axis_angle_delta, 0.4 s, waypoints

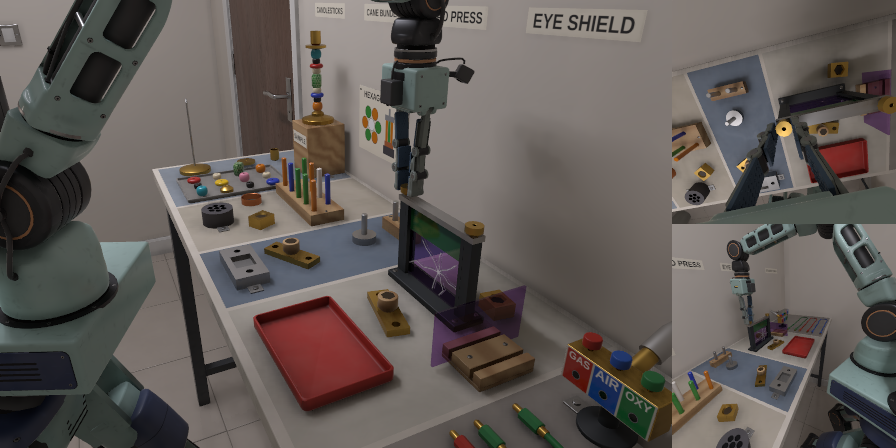R 530 199 179, 0 0 -100, 45 -90 0, 26. Base. Camera 399 -592 461, 1 91 -41, 100 -2 -1

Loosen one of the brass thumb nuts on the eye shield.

position: 0.1 0.0 0.0; rotation: 0.00 0.00 -1.00 15.0; gripper: 3.6
base: 0.0 0.0 0.0
